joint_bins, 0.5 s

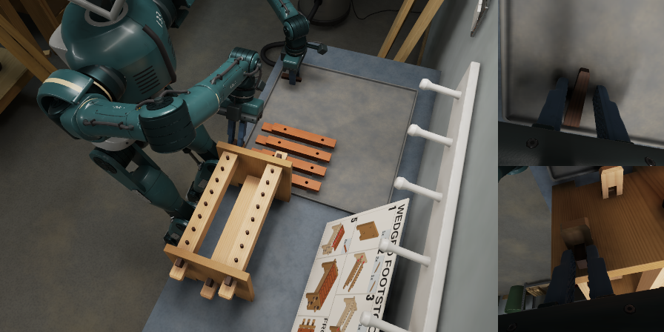R joints 114 9 -111 106 109 -97 -1, 361 -80 1009, 1 -48 -88, 100 0 1, 14. L joints 56 70 -75 111 73 -78 41, 390 331 839, 0 -1 -100, -1 -100 1, 29. Torso joints 402. Base. Camera 663 -594 1863, -24 46 -86, 93 37 -7

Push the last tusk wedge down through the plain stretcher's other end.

128 128 128 128 128 128 128 60 129 128 129 129 128 126 129 0 128 128 128 128
